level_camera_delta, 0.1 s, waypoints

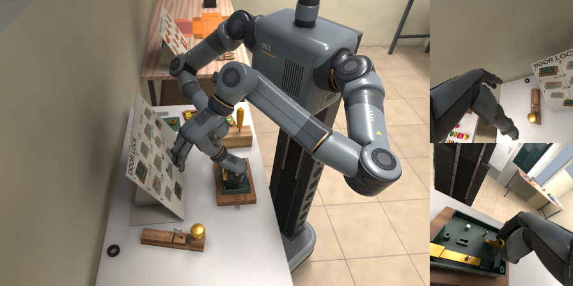R 72 923 782, 0 100 0, 98 0 -19, 14, tips 17 31 123, 25 64 125, 6 61 125, -13 43 58. L -51 582 586, 0 100 0, 87 0 50, 96, tips 17 13 122, 29 -106 123, 6 -107 125, -18 -107 121. Base. Camera 1005, 0 69 73, 100 1 0

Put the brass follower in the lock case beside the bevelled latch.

R501509499500500500487t501507499i500497500m500497499r500499500 L500500501500499500500 B501500500
